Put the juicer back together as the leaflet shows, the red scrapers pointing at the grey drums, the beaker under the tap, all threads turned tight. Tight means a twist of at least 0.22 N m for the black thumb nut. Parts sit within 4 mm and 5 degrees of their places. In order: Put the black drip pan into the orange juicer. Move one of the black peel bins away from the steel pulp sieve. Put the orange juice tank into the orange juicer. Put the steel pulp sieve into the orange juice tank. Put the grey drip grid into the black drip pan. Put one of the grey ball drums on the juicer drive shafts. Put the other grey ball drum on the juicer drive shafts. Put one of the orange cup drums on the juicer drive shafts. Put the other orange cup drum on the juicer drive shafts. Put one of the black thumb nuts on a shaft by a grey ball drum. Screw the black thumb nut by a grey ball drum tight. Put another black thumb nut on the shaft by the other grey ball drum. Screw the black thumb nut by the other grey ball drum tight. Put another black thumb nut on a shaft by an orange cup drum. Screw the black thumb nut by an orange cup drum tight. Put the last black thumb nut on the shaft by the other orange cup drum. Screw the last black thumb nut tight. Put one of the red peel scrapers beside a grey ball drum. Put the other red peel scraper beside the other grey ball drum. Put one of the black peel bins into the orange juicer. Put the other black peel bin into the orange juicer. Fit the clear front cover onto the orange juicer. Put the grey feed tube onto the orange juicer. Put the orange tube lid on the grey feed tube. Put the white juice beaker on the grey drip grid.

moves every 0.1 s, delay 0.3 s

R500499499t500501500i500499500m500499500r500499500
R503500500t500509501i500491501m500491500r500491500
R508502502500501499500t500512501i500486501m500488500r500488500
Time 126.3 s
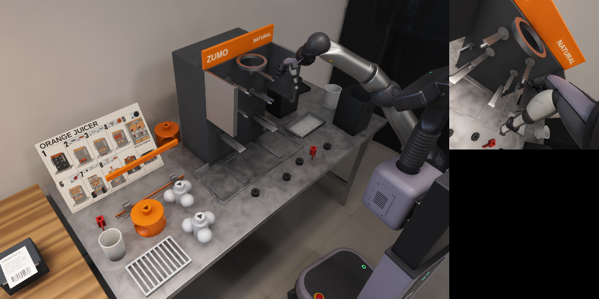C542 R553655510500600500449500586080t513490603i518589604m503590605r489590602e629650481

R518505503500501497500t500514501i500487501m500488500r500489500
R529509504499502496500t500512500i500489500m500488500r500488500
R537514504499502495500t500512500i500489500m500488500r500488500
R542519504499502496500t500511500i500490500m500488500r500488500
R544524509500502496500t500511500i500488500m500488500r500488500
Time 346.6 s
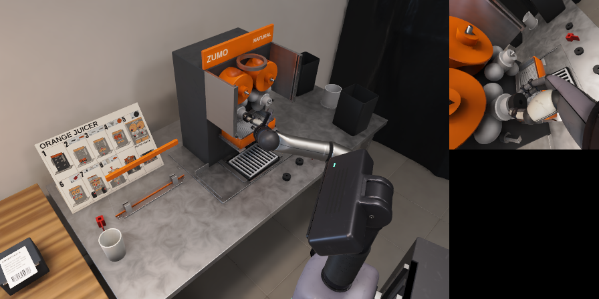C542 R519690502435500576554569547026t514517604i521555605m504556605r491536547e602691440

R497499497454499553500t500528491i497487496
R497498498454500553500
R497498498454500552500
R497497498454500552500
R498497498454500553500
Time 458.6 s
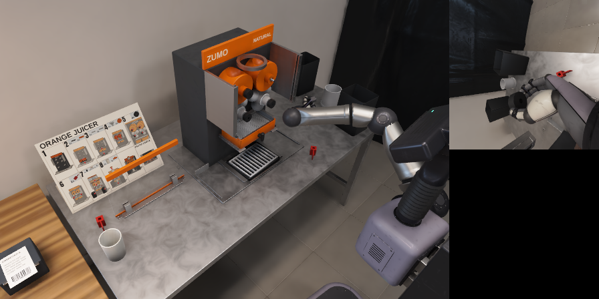C542 R582690530516485598565576501027t513518604i520558605m505557605r491536547e624665463

R486480489512488470500
R486481489512488470500
R485481489511489470500
R484480490510489470500
R483480490510490469500
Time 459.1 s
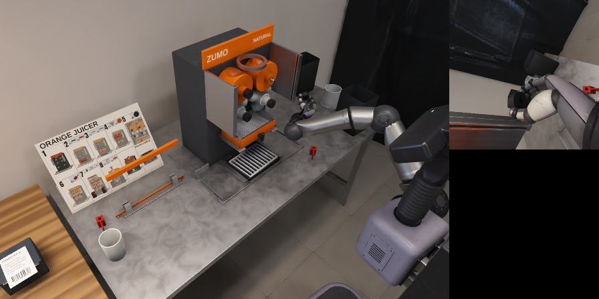C542 R575682526487468594587542526027t513518604i520558605m505557605r491536547e623659458

R482480490510491468500
R481480491509492468500
R480480491508493468500
R478481492507494467500
R477481493506495467500t499514497m501491496
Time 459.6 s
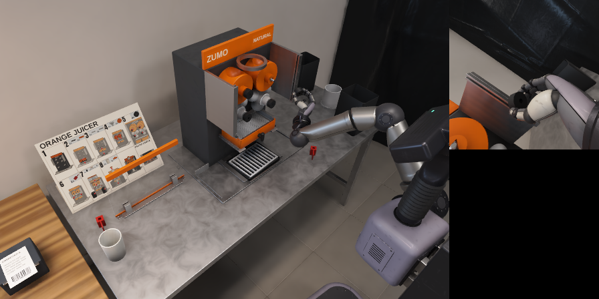C542 R568675522459467585590497543027t513518604i520558605m505557605r491536547e621653452

R475481494505496466500
R474482495504498467500
R474483496504500469500
R478486497503501475500
R484490498501501481500
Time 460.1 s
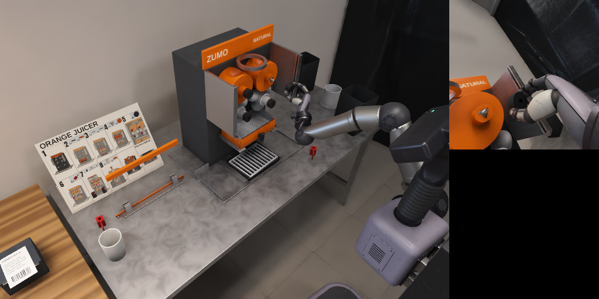C542 R558668519440483578575454548027t512517604i520558605m506557605r491536547e620647445

R491494498
R496497499500500495500t502515497m499492497
R498499499
hold
hold
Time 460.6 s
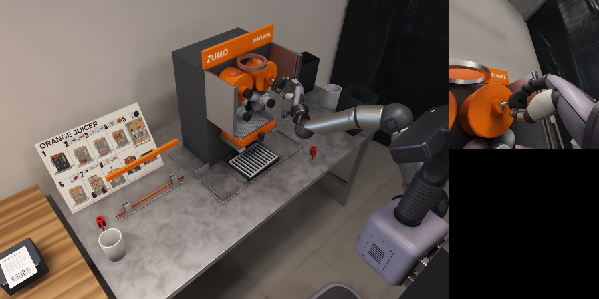C542 R550663518438502578555430546027t511517604i520557605m506557605r491536547e619645439

hold
hold
hold
R501499499
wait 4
R499499500
R497499502501499500500
R496499503501498501500
R495500504502497501500
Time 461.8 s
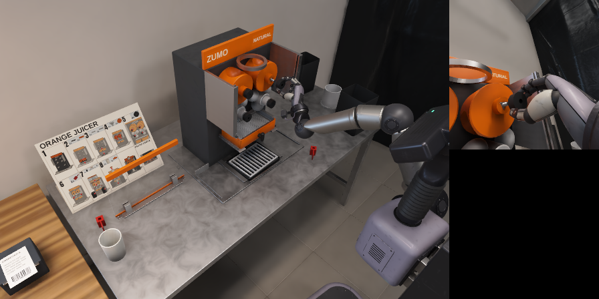C542 R550663518438503578554429546027t512517604i520558605m505557605r491536547e619644439

R495499505502497501500
R495499505502497501500
R495499505
R495499505
R495499504
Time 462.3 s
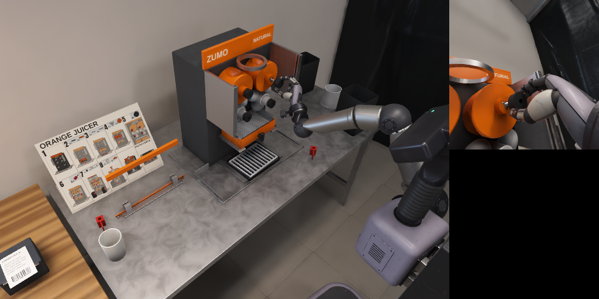C542 R548663520436501577554429546027t512517604i520558605m505557605r491536547e618646440

R495499504t503515497
R495499504
R495499505
hold
R498499502
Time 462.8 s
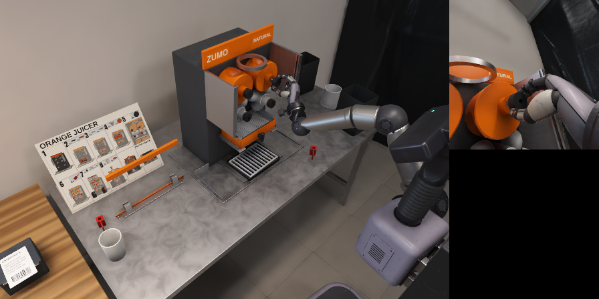C542 R546663522434500576553429546027t512517605i520558605m505557605r491536547e617648442

R499499500t500516496
Rt500517496
Rt500516496
Rt501518496i499493498m500491497
Rt501524493i499489497m500489495
R499499499t502528491i499488496m500487494
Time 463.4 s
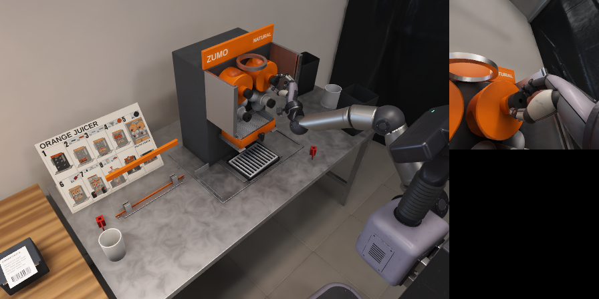C542 R545663524434500576553429546027t513517604i520557605m505556604r491536547e616649443

R499499499496500505500t502529490i498486496m499485494
R499499499483500520500
R499500500469500536500
R499500500458500547500
R499501500454500552500
R499501500453500553500
R499501500453499554500
R498500500452499554500
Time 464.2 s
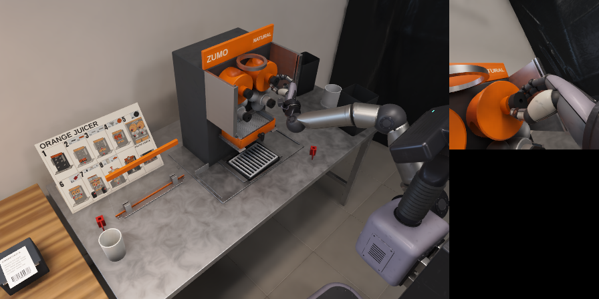C542 R545663524435500576570463561026t511518604i519557605m504556604r491536547e618649445

R498500500452499554500
R498500499452500554500
R498500499452500554500
R498500499452500554500
R498499499452500554500
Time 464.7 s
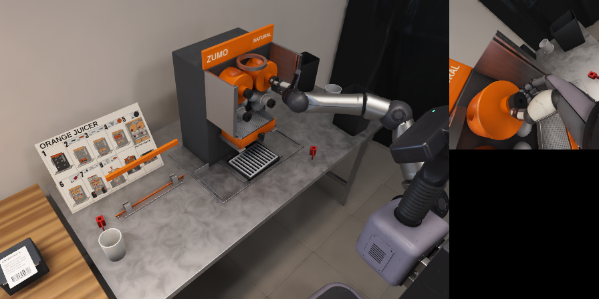C542 R545663524434500575561559553026t512518604i519557605m504556605r491536547e627651453

R498499499453500554500
R498499499453500554500
R498499500453500554500
R498499500452499554500
R499499500452499554500
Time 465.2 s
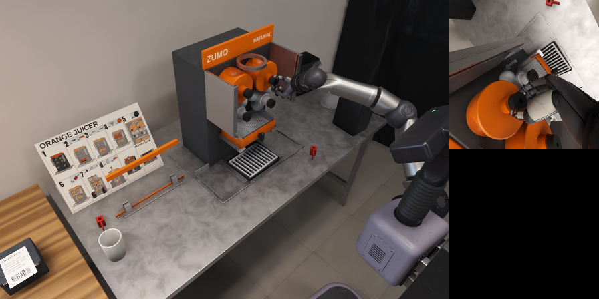C542 R544663523435500576495600496026t512518604i519557605m504556605r491536547e637658463

R499499500452500554500
R499499500453500553500
R499499500453500553500
R498499499453500554500
R498499499452500554500
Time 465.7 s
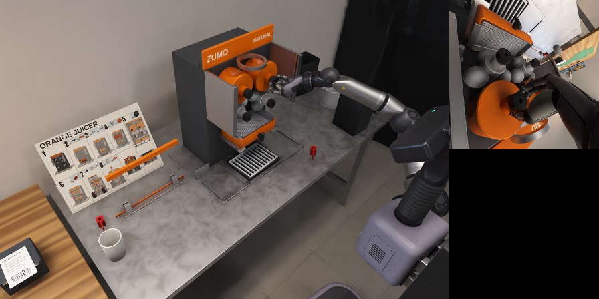C542 R544663523434500575434548442026t512518604i519557605m504556605r491536547e649673472

R498499499452500554500
R499499500452500554500t502520495i499492497m501491496e477578502
R500500501452500554500t501505499i500499499m500498499e472569497
R500501501457500549500t501500500i500502500m500502500e473549495
R501501500470500535500t501499500i500503500m499503500
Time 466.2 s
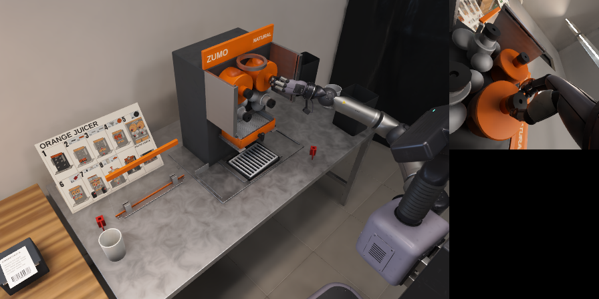C542 R544662523434500575434452442026t512517604i519556605m504555604r491536547e653695477

R500501500t501498500i500504500m500503500
Rt501496500i500505500m500505500r500500501
Rt501494500i500509501m501509501r500499504
Rt501497500i500507500r500499504
Ri500503500r500499505
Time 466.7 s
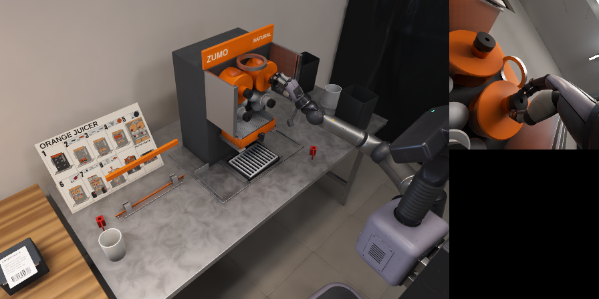C542 R544663524434500575478404482032t511514604i520560605m504559604r491536547e645713476

Rt500501500m501501500r500499504
Rt500501500r500499503
R499498497r500499502
hold
R499498497
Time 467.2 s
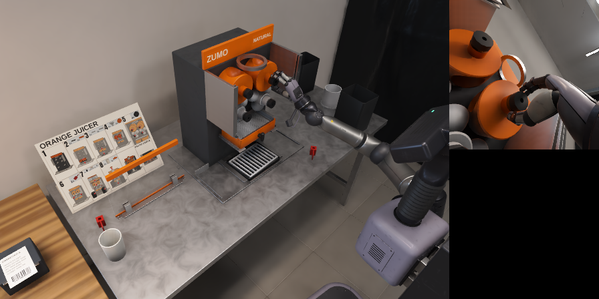C542 R544663524434500575480403483044t512510604i520567605m505567605r491535553e644714476

hold
hold
R499499498515500483500
R499499497530500467500
R501499497542500453500
R501500498546500448500
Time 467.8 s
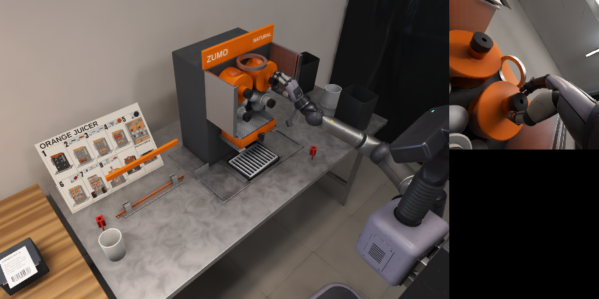C542 R544663524434500575480403483043t512511604i520567605m505567605r491534555e644714476

R501500499547500446500
R501501499547500446500
R501500499547500446500
R501500499547501446500t500501500
R501500500547501446500
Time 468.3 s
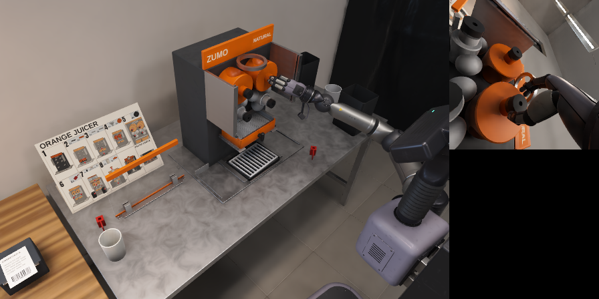C542 R544662523434499575435449443043t513511604i520567605m505567605r491534555e653697477

R501500500547501446500
R501500499546501446500
R501499499546501446500
R501499499547501446500
R501499500547501446500
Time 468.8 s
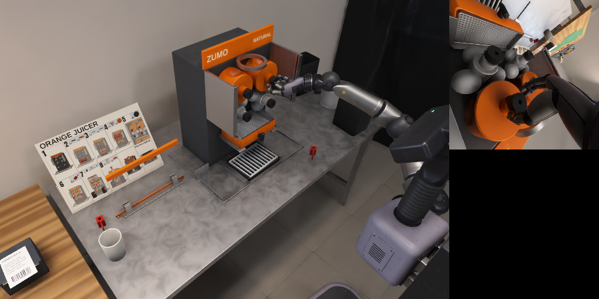C542 R544663523434499575433546442043t513511604i520567605m505567605r491534555e649678474

R501499499547501446500
R501499499547501446500
R500499499547501446500
R500499499547500447500
R500499499547500447500
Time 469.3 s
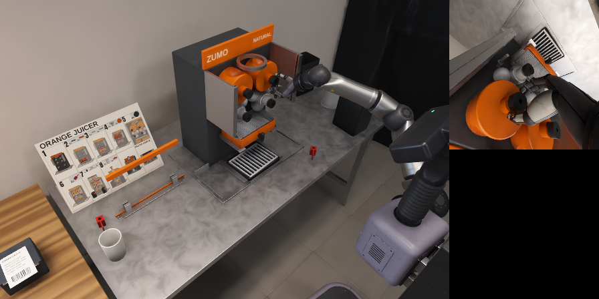C542 R544663523434499575493600495043t513511604i520567605m505567605r491534555e638663466

R500499498547500447500
R500499498547501447500
R499499498547501447500
R499499499547500447500
R499498499547500446500
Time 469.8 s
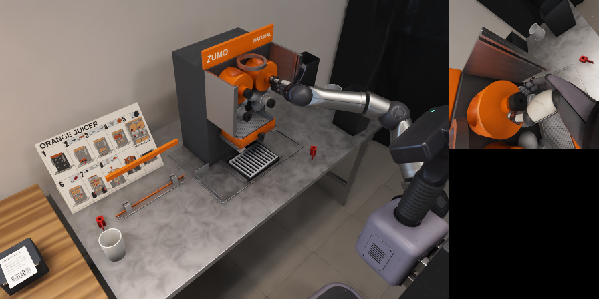C542 R545663524434500575560560553043t513511604i520567605m505567605r491534555e629656458

R500499499547500446500
R500498498548500447500
R500499498548500447500
R500499498547500447500
R499499498547500447500
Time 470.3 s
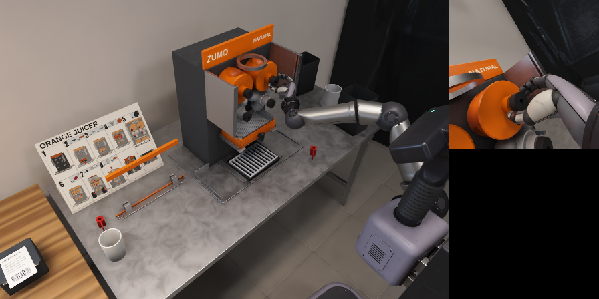C542 R544663524434500575570464561043t513511604i520567605m505567605r491534555e623652452

R499499498547500447500t500504500i500496500m500496500
R499499498547500447500t500505500i500495500m500495500
R500499498545500449500t500505500i500495500m500495500
R500499498532500463500t500504500i500495500m500495500
R500499499518500479500t499499500i500495500m500495500
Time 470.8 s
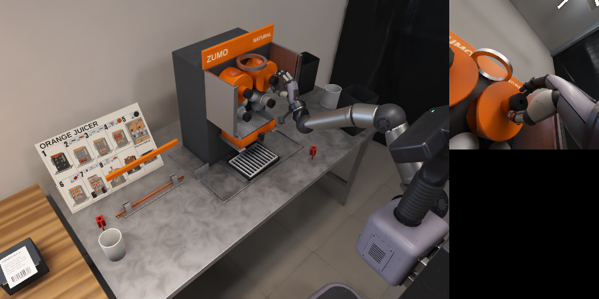C542 R544662524434500575515402513041t513512604i520566605m505566605r491534555e618650446

Ri500495500m500495500
Rt498499500i500495500m500495500
Ri500495500m500499500
Rt499503500i500499500m500499500
Rt500514498i500496499m500494498r500500499
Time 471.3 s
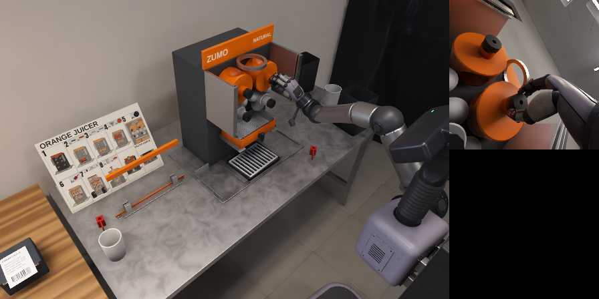C542 R544662523434500575468409472032t514513605i520558605m505558605r491534555e615649442

Rt501524495i499491497m499489496r500500497
R501500500t502530491i498487495m499486494
R501500500i498487495
Rt502529491i498485495m500485494r500500498
Rt501529491r500500498
Rr500500498
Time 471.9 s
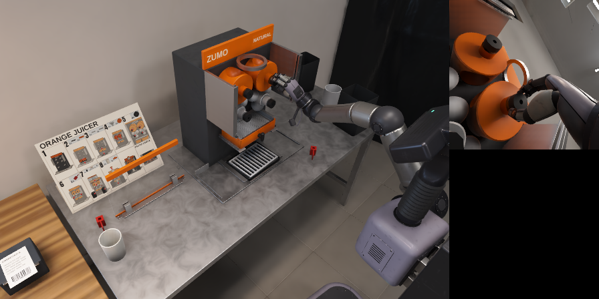C542 R544663523434500575468409472027t514516604i520556605m505556605r491534552e615649442

R501500500m499484493r500501498
hold
R501500500493500508500r500501498
R501500500479500523500
R501500501466500539500
R502500501457500548500r500501499
R502501501454500552500
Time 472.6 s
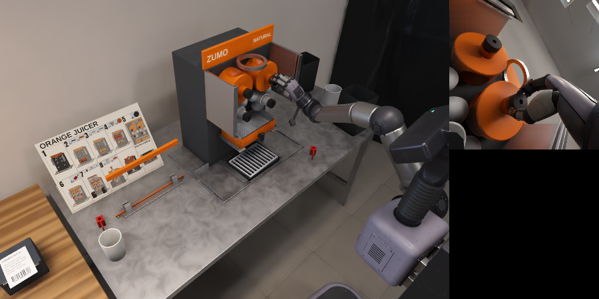C542 R544663523434500575470409473027t514516605i520556605m506556605r491535549e615649443

R502501501453500553500
R501501501453500554500
R501502500452500554500
R501502500452500553500
R500502500452500553500
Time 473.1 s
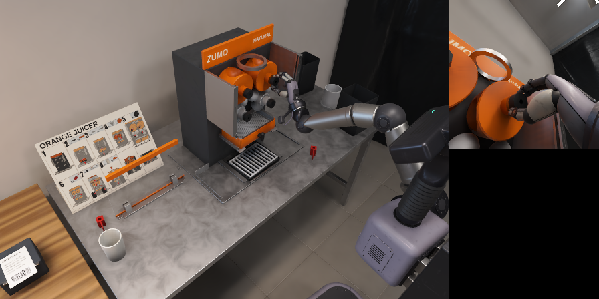C542 R544662524434500575531409526027t513516605i520555605m506556605r491536547e619650447

R500502499453500553500
R500502499453500553500
R499502499453500553500
R499502499452500553500
R498502498452500554500
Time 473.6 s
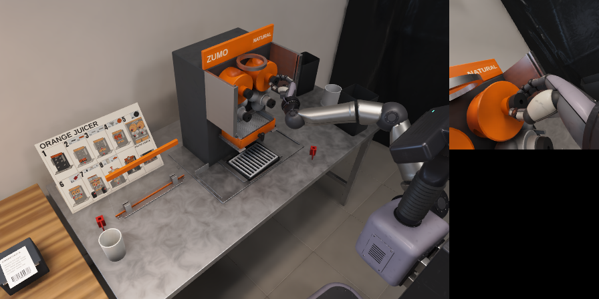C542 R545663524434500575575486565027t513516605i520555605m506556605r491536547e624653453

R498501498453500554500
R498501498453500554500
R498500498453499553500
R498500498453499553500
R498499498453499553500
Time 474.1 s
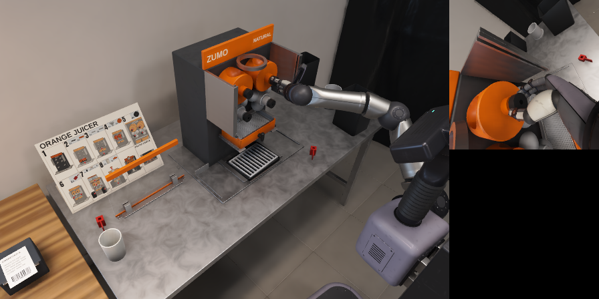C542 R545663524435500576549576542027t514516605i520555605m506556605r491536547e630657460

R498498498453500553500
R498498498453500553500t503527492i498487496m499486495
R498497498453500554500t504530490i498486495m499485493
R499497498453500554500
R499497499453500554500
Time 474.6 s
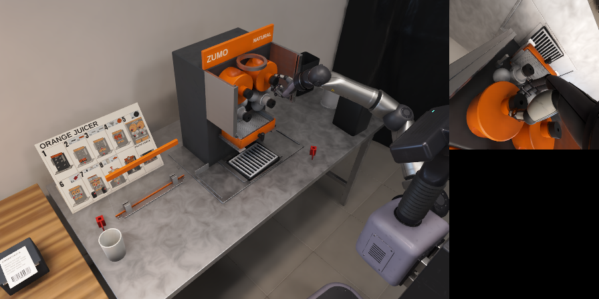C542 R544664524434500575477595480026t513516605i520555605m506556605r491536547e640666468

R500497499453500553500m499485494
R500497499453500553500
R500497499453500553500
R501497500454500554500
R501498500454500554500
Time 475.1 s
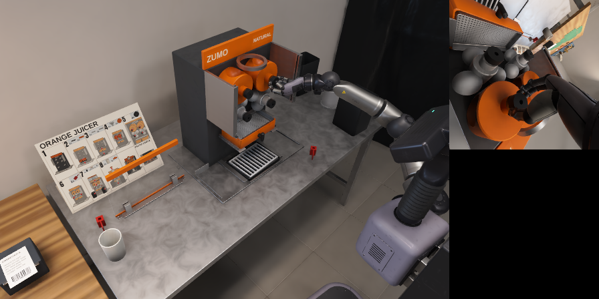C542 R544663524434500576427525437026t514516605i521555605m505556605r491536547e650681475

R501498500453500554500t501517496i498492498m500492497
R501499501453501554500t500502500i500499500m500499500e475559496
R502500501459501546500t500499500i500501500m500501500e475543495
R502501501474501530500t500498500i500503500m500503500
Rt501497500i500504500m500503500
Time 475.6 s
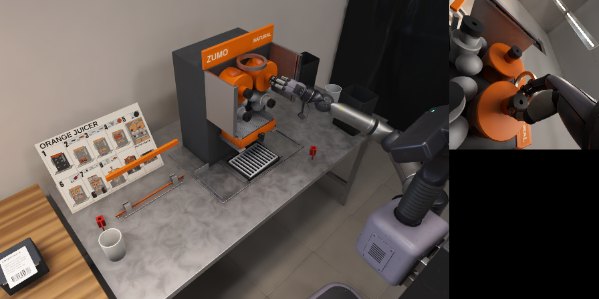C542 R544663524434500575445432452027t514515605i521555605m505555605r491536547e651702477

R501500500t500495500i500508500m500507500r500499502
R500499499499500502500t499496500i499510500m500510499r500499504
Rt499499500i498509499m500508499r500499504
Rt499501500i499503500m500503500r500499505
R499499498502500498500r500499504
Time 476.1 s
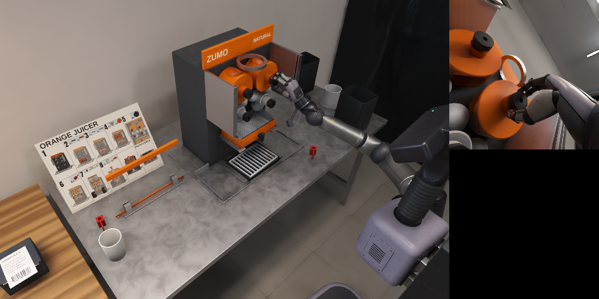C542 R545663524434500575480404483037t514511605i521561606m505561606r491536548e645714476

R498499498514500485500
R498499498529500468500i500499500r500500502
R499499497540500455500
R500499498545500449500
R501500499547500447500
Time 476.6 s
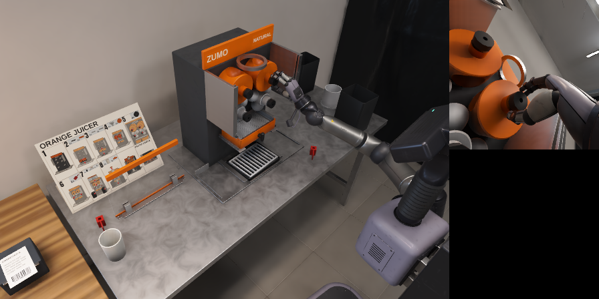C542 R544663524434500575477405480044t513511605i520568606m505568606r491534554e645713476

R501501500547500446500
R501501500547501446500
R501500499547501446500
R501500499547501446500
R501500499546501446500
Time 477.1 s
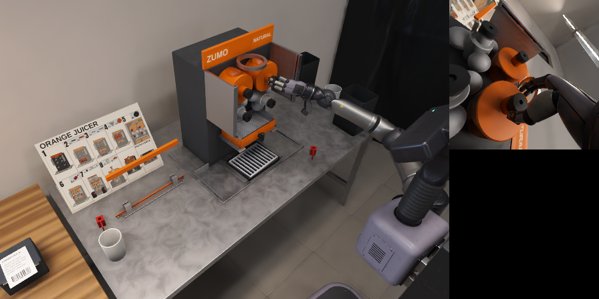C542 R544663524434499575430466438044t513511605i520567605m505568606r491534555e652695477

R501500499546501446500
R501499499546501446500
R501499499547501446500
R501499499547501446500
R501499499547501446500
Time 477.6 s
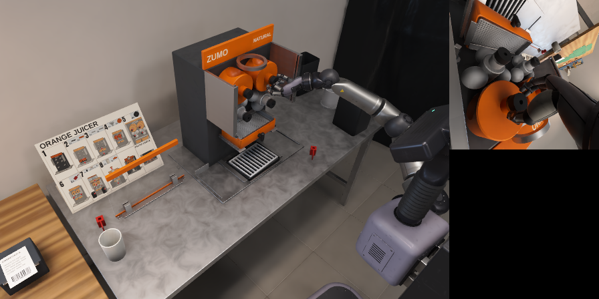C542 R544663524434499575440561448044t513511605i520567605m505568606r491534555e646677473

R501499499547501446500
R500499499547501446500
R500499499547501446500
R499499499547500446500
R500499499547500446500
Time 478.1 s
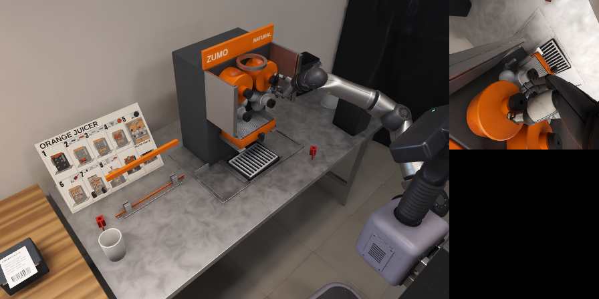C542 R544664524434499575507600507044t513511605i520567605m505568606r491534555e636663466

R500499499547500447500
R500499498547500447500
R500499498547500447500
R500498498548500447500
R500499499548500447500
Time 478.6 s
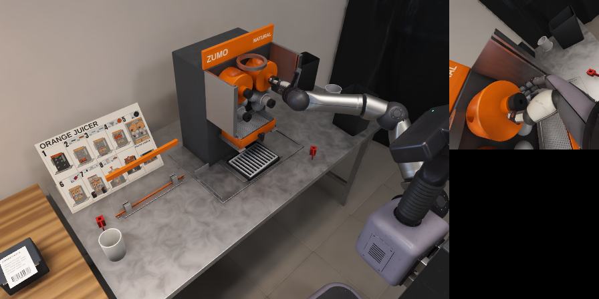C542 R545663524434500575567545559044t513511605i520567605m505568606r491534555e627656458

R499499499547500447500
R499499499547500447500
R499499498547500447500
R500499498547500447500
R500499498547500447500t499503500i500497500m501496500
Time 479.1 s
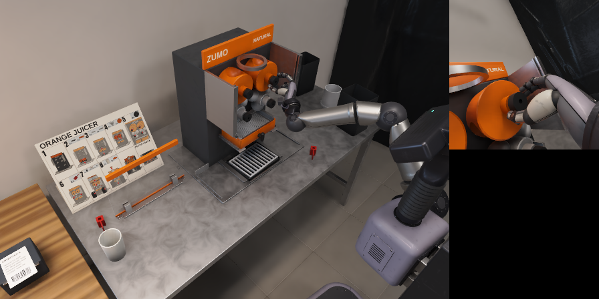C542 R545663524434500575564448556044t513511605i520567605m505568606r491534555e623653453

R499499498547500447500t499505500i500495500m501494500
R499499498546500448500t500505500i500495500
R500499498534500462500t500505500i500495500m500494500
R500499498520500478500t500505500i500495500m500494500
Rt500499500i500494500m500494500
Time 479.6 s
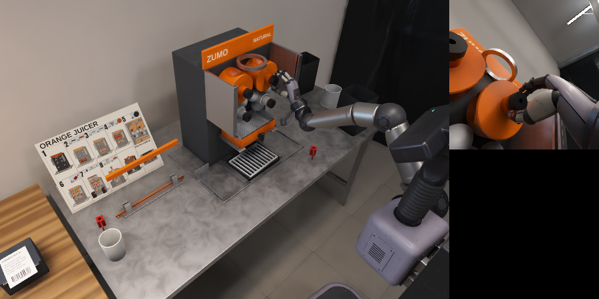C542 R544663524434500575501400501039t512513605i520565605m505564606r491534555e619650447

R500499499i500494500m500499500
Rt499511498i500496499m500495498r500500499
Rt500524494i499493498m499491496r500500497
R500500499493500507500t501525493i499492497m499491496
R500499499479500523500i498490497m499489496
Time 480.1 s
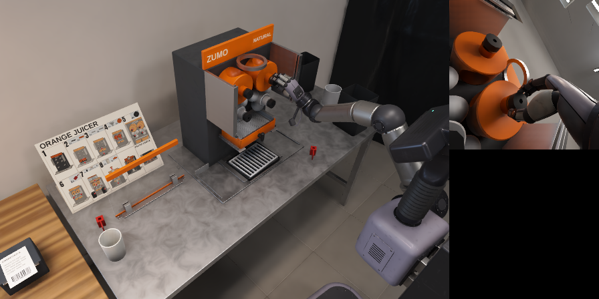C542 R544663524434499575468410472031t514514605i520558606m506558606r491534555e617649444

R501499499465500539500r500500498
R501499500457500549500t501521494m500489496r500500498
R502499500454500552500t502523494m500488496r500500498
R502499500453500553500t502526492i499488497m500487495r500500498
R502500500453500553500t502529490i499487496m500486494r500501498
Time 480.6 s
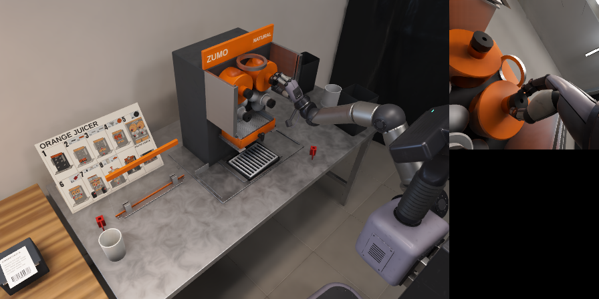C542 R544663524434500575487401489027t513518604i520558605m505558605r491534552e618649446

R501500500453500554500t503530489i498487496r500501498
R501501500453500554500i498487496r500501498
R501501499452500553500r500501498
R501501499452500553500
R501501499452500553500
